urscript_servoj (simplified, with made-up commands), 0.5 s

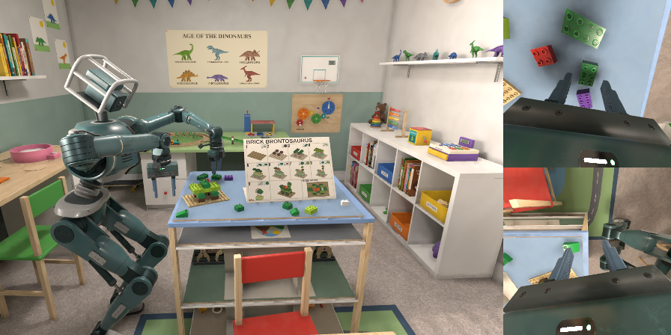R joints 134 64 -124 132 -73 84 -41, 326 -250 131, 0 -2 -100, -98 -22 0, 54. L joints 110 44 -118 95 -76 75 23, 491 240 60, 0 -1 -100, 38 92 -1, 54. Torso joints 257. Base. Camera 606 -1339 584, 5 95 -31, 100 -5 0
right: servoj([2.3426, 1.1103, -2.1701, 2.3066, -1.2703, 1.4603, -0.7167])
right: rq_move(129)
left: servoj([1.9142, 0.7764, -2.0652, 1.6546, -1.3339, 1.3090, 0.3950])
left: rq_move(129)
set_torso([0.257])
set_base([0.000, 0.000, 0.0000])

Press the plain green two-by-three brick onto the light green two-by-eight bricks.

left: servoj([1.8617, 0.7715, -2.0824, 1.6567, -1.3817, 1.2530, 0.4114])
set_base([0.000, 0.000, -0.0003])
